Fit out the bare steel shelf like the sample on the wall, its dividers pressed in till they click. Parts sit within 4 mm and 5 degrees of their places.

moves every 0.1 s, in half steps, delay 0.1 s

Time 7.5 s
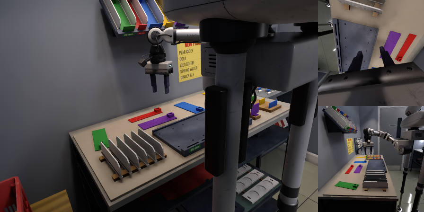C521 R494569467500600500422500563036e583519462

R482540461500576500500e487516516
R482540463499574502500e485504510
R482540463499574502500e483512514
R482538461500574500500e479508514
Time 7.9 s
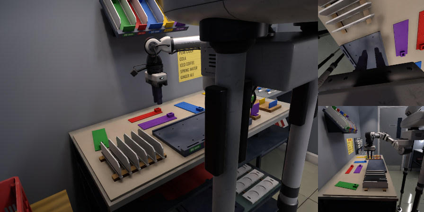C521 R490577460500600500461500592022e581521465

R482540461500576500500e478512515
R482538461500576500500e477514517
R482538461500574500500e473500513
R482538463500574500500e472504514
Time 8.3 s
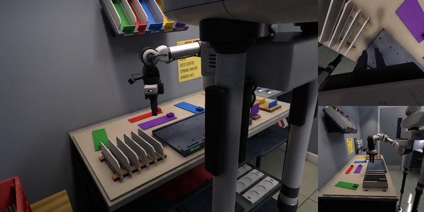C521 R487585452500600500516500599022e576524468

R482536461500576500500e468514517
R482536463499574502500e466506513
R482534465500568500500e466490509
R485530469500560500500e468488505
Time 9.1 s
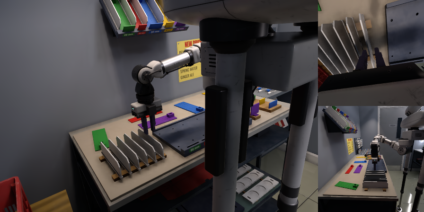C521 R480598439500600500583500555022e563526473

hold
hold
R495506493
R491514484
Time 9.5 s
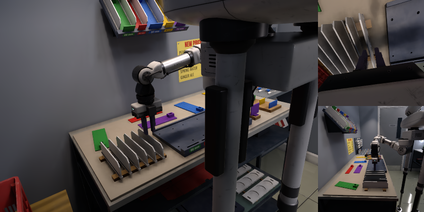C521 R480598439500600500584500555022e563528474

R492524486
R496534495
R500546500
R500554500
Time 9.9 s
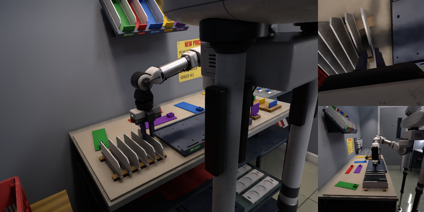C521 R479605437500600500584500555022e560529475

R500544500
R500530500
R500514500
hold
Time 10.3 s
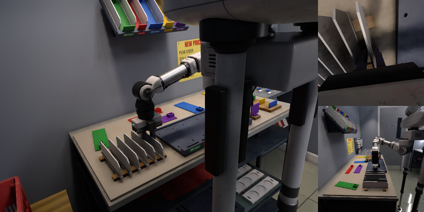C521 R479613437500600500584500555022e558533476

hold
R500500500500500500478
hold
hold
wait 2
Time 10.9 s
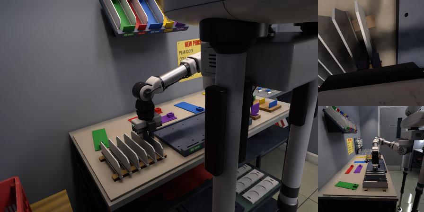C521 R479613437500600500584500555005e558534476

hold
hold
hold
R496484498
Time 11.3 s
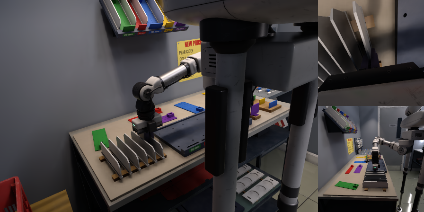C521 R480613437501600500584500555004e558533476

R498470499
R508468507
R527476517
R551484532
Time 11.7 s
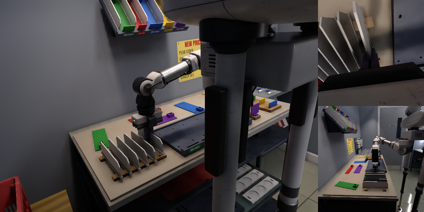C521 R482608439500600500584500555004e563531475

R572488548e602506467
R584492555
R588496557
R589498558
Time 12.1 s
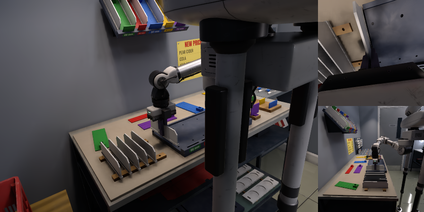C521 R499606450499600499584501555004e587532465

R589498558
R588498559
R588498559
R589500558
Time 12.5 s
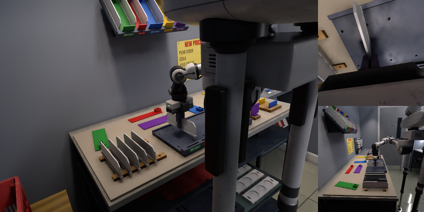C521 R516606461499600499584501555004e603533454

R589500558
R588500559
R588500559
R588500559
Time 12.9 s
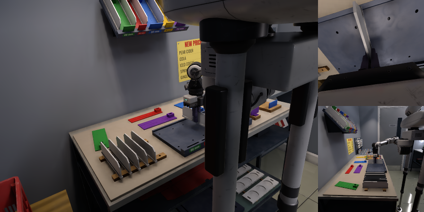C521 R535606473499600499584501555004e616535438

R588500559
R588500559
R588500559
R588500557501500498500e511512479
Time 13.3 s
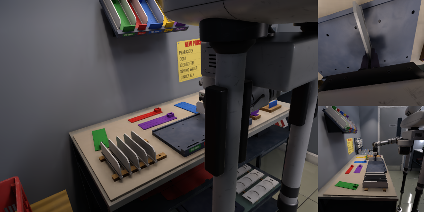C521 R555606486499600499584501555004e622537428

R588500557e509512484
R580500555e505508491
R570500547e502506496
R550500534e503508499
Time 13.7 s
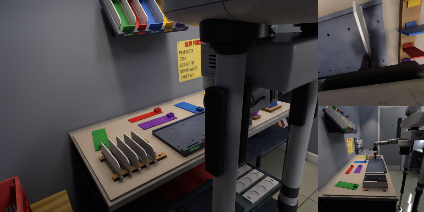C521 R574606499500600499584501555004e625540424

R530500521e503506499
R513500509
hold
R500498500
